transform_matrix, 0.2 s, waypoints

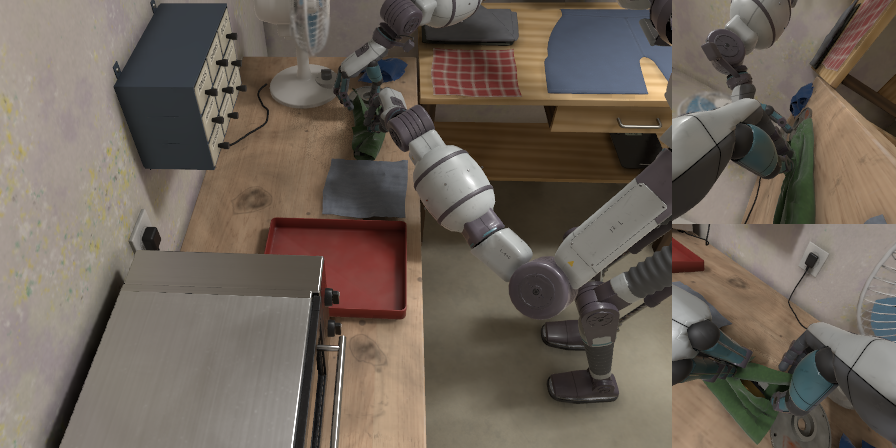R 753 -272 873, -2 10 -100, 98 20 0, 39, tips 21 25 153, 30 85 155, 6 85 154. L 712 -183 872, 49 -38 -79, 1 90 -43, 0, tips 20 -44 154, 29 -60 154, 7 -56 152. Base. Camera 677 1075 1855, 8 -67 -74, -100 -7 -4
right matrix: -0.200 0.980 -0.022 0.753 0.975 0.201 0.096 -0.272 0.098 -0.002 -0.995 0.873; gripper: 0.039; thumb: 0.021 0.025 0.153; index: 0.030 0.085 0.155; middle: 0.006 0.085 0.154
left matrix: -0.872 0.005 0.489 0.712 -0.205 0.903 -0.377 -0.183 -0.443 -0.429 -0.787 0.872; gripper: 0.000; thumb: 0.020 -0.044 0.154; index: 0.029 -0.060 0.154; middle: 0.007 -0.056 0.152
base: 0.000 0.000 0.000

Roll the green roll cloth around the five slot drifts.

right matrix: -0.200 0.980 -0.022 0.752 0.975 0.201 0.096 -0.271 0.098 -0.002 -0.995 0.873; gripper: 0.031; thumb: 0.021 0.030 0.153; index: 0.030 0.080 0.155; middle: 0.006 0.080 0.154
left matrix: -0.876 0.002 0.483 0.712 -0.207 0.902 -0.379 -0.183 -0.437 -0.432 -0.789 0.872; thumb: 0.024 -0.073 0.144; index: 0.029 -0.046 0.147; middle: 0.007 -0.053 0.150
